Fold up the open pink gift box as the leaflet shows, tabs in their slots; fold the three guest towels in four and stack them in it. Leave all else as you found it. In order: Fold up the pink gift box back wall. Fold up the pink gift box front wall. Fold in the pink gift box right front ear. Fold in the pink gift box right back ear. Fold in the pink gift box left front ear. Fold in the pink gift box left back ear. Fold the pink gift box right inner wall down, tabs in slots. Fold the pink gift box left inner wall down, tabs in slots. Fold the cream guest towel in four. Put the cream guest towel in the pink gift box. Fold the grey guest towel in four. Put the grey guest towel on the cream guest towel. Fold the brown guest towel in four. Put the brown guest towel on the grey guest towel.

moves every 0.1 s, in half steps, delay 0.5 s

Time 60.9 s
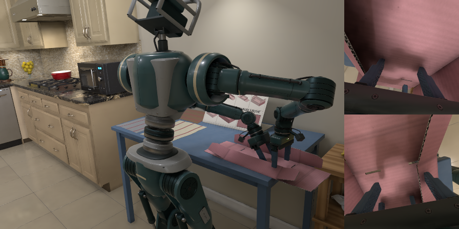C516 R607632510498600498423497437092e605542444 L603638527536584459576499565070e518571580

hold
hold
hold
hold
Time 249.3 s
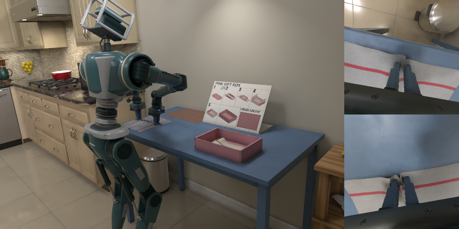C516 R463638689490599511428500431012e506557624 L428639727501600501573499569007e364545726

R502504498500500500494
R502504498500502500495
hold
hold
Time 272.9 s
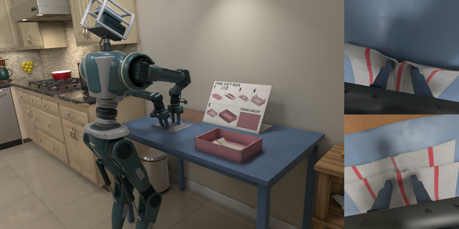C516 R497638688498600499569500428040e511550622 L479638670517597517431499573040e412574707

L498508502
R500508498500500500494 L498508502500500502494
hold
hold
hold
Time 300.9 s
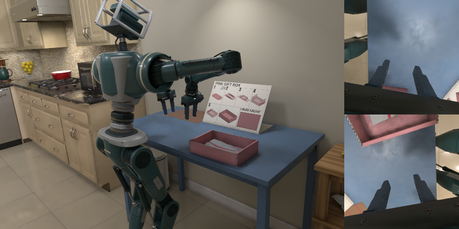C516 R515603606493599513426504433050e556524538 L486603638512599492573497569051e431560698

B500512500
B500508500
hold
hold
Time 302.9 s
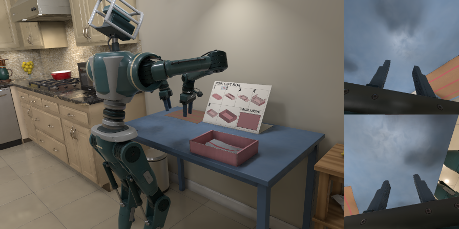C516 R516603620493599509450504413050e548524550 L488608673515599499522497598048e415561710

R519502507498484498500e501492508 L521510553500466500500
R521502509499482496500 L521510553500466500500
R519500509499482496500 L521510553500466500497
R519502507498482498500 L523510552500466500500
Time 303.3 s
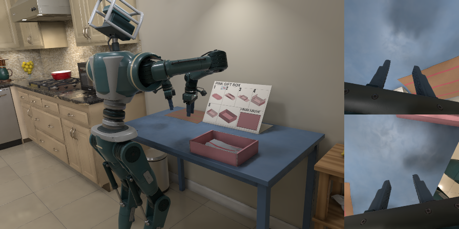C516 R521604622494600508463505407047e548524551 L494610686515599503492498600048e415561709

R519502509500482498500 L523508554500466498500
R519502509500484498500 L521508553500466498500
R519500509498484498497 L521508553500466498500
R521500509498482498500 L523510554500464500500
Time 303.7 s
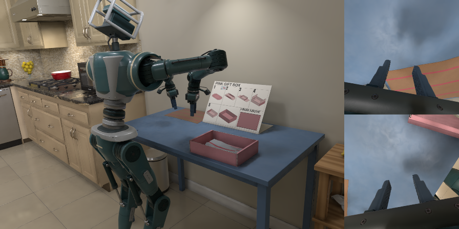C516 R524604623495600506474505403047e548523553 L497612697514599506470499595048e417561708

R519502509498484498500 L522510549500466500500
R512502504500490498500 L512504530500480500500e514492498
L505500511
hold
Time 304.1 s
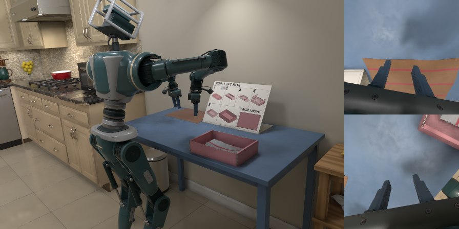C516 R528604625496600505487504401046e548523554 L502614708513599509447500585045e421561707

hold
hold
hold
hold
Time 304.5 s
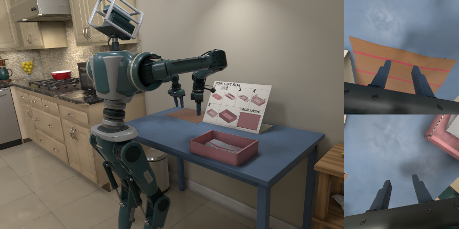C516 R532604626497600504497504400044e548524555 L505615717511599511432500573045e425560706

L500500502
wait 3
L503526506
L508552515
L512566518
L514562518
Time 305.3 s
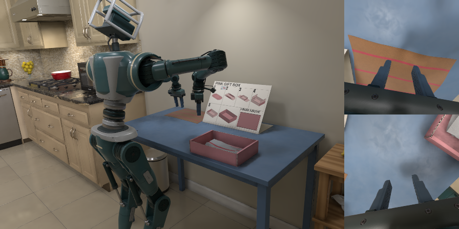C516 R532604626497600504496504400044e548524555 L505616717511599511432500573045e425560706

L512562518502500500500
L510558517
L507542511
L501526504
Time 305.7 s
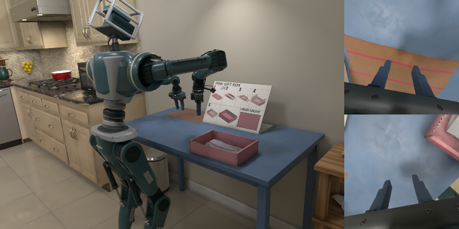C516 R532604626497600504496504400044e548524555 L507626720511599511432500573045e427563703

L500518500
L500514500
L500508500
hold
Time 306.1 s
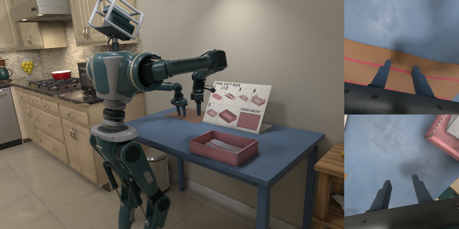C516 R532604626497600504496504400044e548524555 L509637723510599511432499573045e432566698

hold
L494506499
L486506496
L475506491
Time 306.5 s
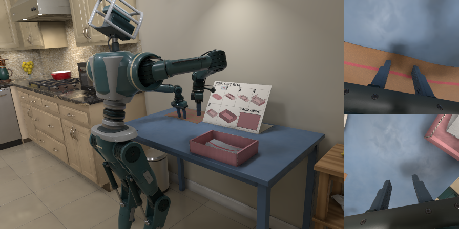C516 R531604626497600504496504400044e548524555 L509638723511599511432499573044e433567697

L466506485
L462506481e459506521
L462506479e459504521
L458506470
L451506461
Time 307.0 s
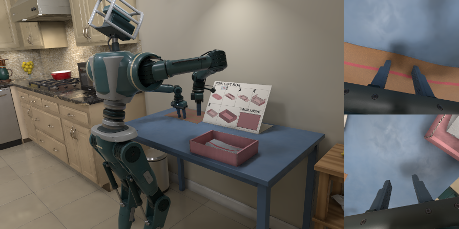C516 R532604626497600504496504400044e548524555 L508638722511599512432499573045e430568699

L448506455
L448506455
L448506455
L448506455
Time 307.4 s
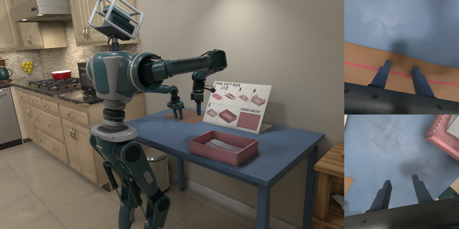C516 R532604626497600504496504400044e548524555 L501638718511599512432499573045e420569703

L448506455
L448506455
L448506455e463500505
L448506453
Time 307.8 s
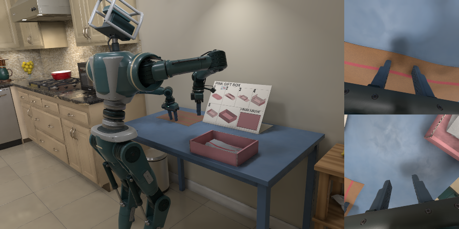C516 R531604626497600504496504400044e548524555 L491638709512599512432499573045e410572706

L448506451
L448506449
L448506451
L452506451
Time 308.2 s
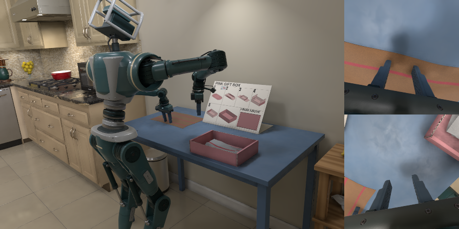C516 R532604626497600504496504400044e548524555 L481638700512599512432499573045e401572707

L467506447
L484506441
L492506438
L496506439
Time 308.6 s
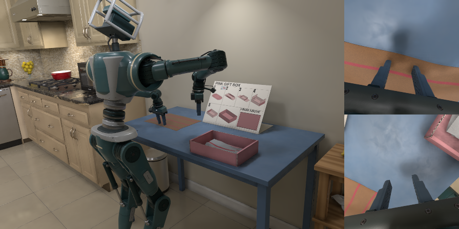C516 R532604626497600504496504400044e548524555 L471638689512599512432499573045e393573706

L504506440e530520484
L512506441
L518506440
L518506440
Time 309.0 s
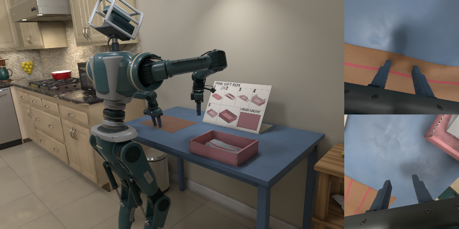C516 R531604626497600504496504400044e548524555 L466638678512599512432499573044e393577704

L518506440
L518506442
L518506442
L516506444
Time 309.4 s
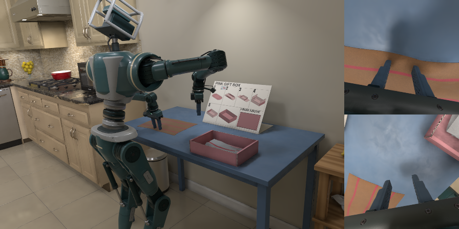C516 R531604626497600504496504400044e548524555 L468639665511599512432499573044e400581700

L509506463
hold
hold
hold
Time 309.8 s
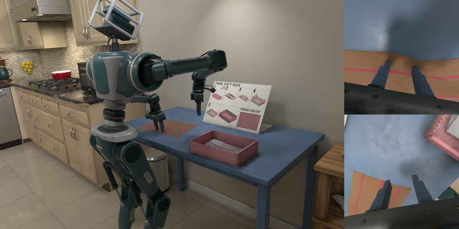C516 R531604626497600504496504400044e548524555 L473639652511599512432499573044e409586694

R492504529500488500500e499492538
R484506558498478500500e499498566
R478506572498474498500e495504580
R479508570498474498500e492508576
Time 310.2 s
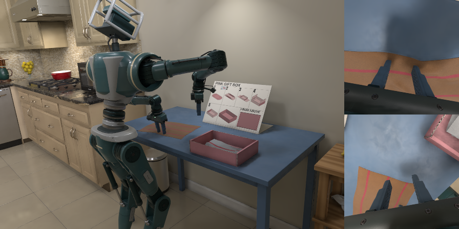C516 R531604626497600504496504400044e548524555 L474639648511599512432499573044e412588691

R481508570500474498500e488510573
R481508570500474500500e485510571
R479508570500474500500e481508570
R479508570500474498500
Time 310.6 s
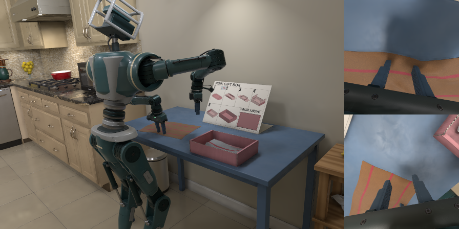C516 R529605636497600503509503400044e548524566 L474639648511599511432499573044e412588691

R481506570500474498500
R481508570500474498500
R481508570500474498500
R481508570500474498500
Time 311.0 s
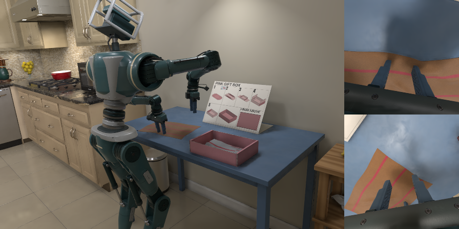C516 R524607651497600501529502404044e544526582 L474639648511599511432499573044e412588691

R481506570500474498500
R481506570500474498500e453512562
R481508570500474498500
R481506566500476498500
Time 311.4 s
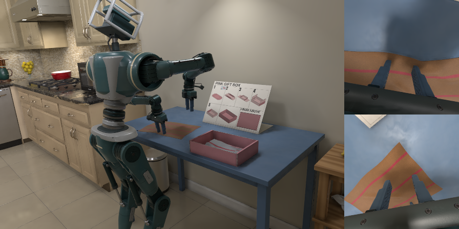C516 R519609668498600500549501413044e538529597 L474639648511599511432499573044e412588691

R487506541500486498500
hold
hold
hold
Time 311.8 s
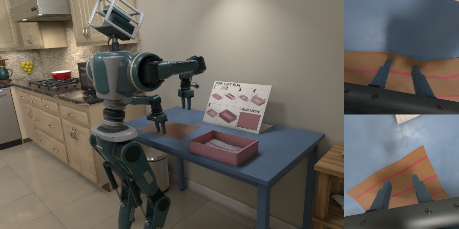C516 R515610681499600500563500422044e527533610 L474639648511599511432499573044e412588691

hold
hold
R502500502
hold
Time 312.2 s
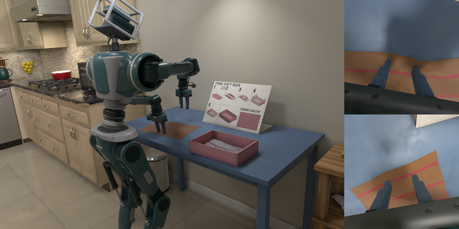C516 R513611686500600500568500427044e523535615 L474639648511599511432499573044e412588691

R502500502500498500500
R500500500
hold
hold
R488526502500494500500 L498506500500494502500
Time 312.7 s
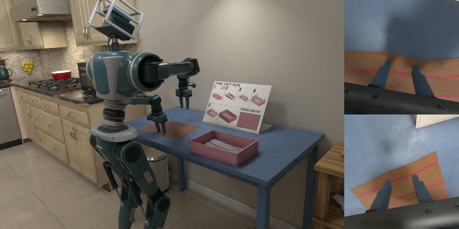C516 R513611686500600500568500426044e523535615 L474639648511599511432499573044e412588691

R475550505500488500500 L498506500500488502500
R469562506500486500500 L500506500500484500500e503502496
R471558508500488500500 L500506502500484500500
R469560506500486500500 L498506502500486500500
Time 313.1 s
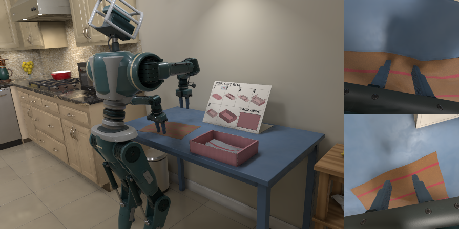C516 R513611686500600500568500427044e523535615 L474639648511599511432499573044e412588691

R469560506500486500500 L498504502500486502500
R469558506500486500500e468532516 L498504502502484502500
R471554508502486500500e468530516 L500506502502486500500
R483540506 L500506502500492500500
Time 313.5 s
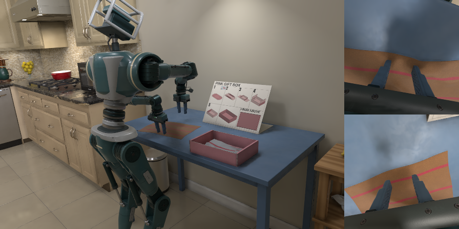C516 R507622688500600500575500434044e518543618 L474639648510599512425499566044e413588690

R496526501500498500500 L500506502500496500500
R500516500 L498508502
R500514500
R500510500
